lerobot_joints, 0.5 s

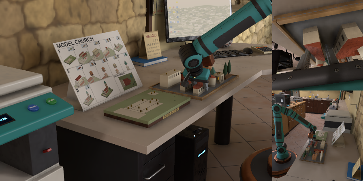R joints 11 -3 131 -39 71 128, 462 -213 31, -30 -55 -78, 87 -48 0, 40. Camera 693 1395 535, 4 -95 -31, -100 -4 -1
{"j1.pos": 10.9, "j2.pos": -3.1, "j3.pos": 130.8, "j4.pos": -39.3, "j5.pos": 71.1, "j6.pos": 127.7, "grip.pos": 36}

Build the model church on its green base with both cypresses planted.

{"j1.pos": 10.9, "j2.pos": -2.9, "j3.pos": 130.7, "j4.pos": -39.3, "j5.pos": 71.2, "j6.pos": 127.6, "grip.pos": 13}
